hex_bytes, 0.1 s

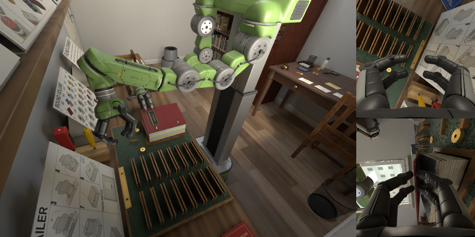R -136 567 710, 42 14 -89, -4 99 14, 6, tips 18 -11 145, 18 10 146, -18 11 146, -18 -10 146. L -178 437 371, 21 91 -35, -68 -12 -72, 31, tips 18 23 131, 18 -23 131, -18 -23 131, -18 24 130. Base. Camera 695, 3 66 75, 100 -5 0

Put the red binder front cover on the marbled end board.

7FC8167A6800800800D7780080080080080080080080080080080080074C7E892884D7426B0C20800800800800800800800800800800800800800800800
